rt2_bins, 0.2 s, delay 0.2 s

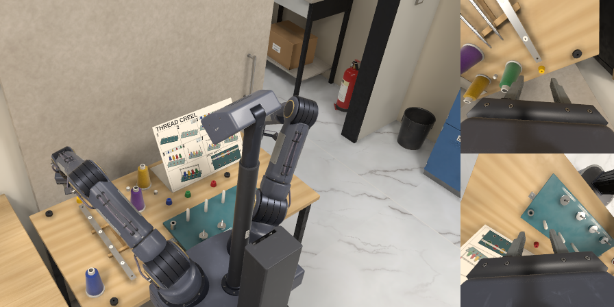R 375 -408 190, 1 2 -100, -70 71 1, 50. L 668 231 146, 26 -17 -95, 55 84 0, 55. Base. Camera -657 625 1436, 57 -51 -64, -62 -78 7

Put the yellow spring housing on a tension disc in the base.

0 128 128 127 127 128 127 138 147 122 107 124 121 131 127 128 128 128
